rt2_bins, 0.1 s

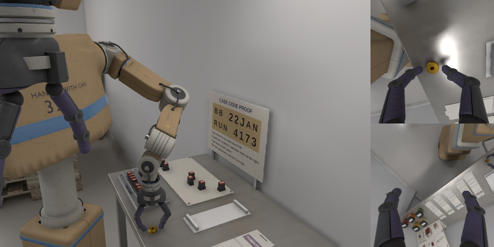R 338 -373 480, 0 0 -100, 0 100 0, 126, tips 0 -74 146, 0 74 147. L 259 111 18, 0 0 -100, 89 46 0, 40, tips 0 28 146, 0 -28 147. Base. Camera 580 -618 630, -26 92 -30, 96 28 0

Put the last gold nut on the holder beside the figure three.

0 128 128 128 128 128 128 0 128 128 128 128 128 128 128 128 127 128 128 128 175 128 128 128 128 128 128 128 128 128
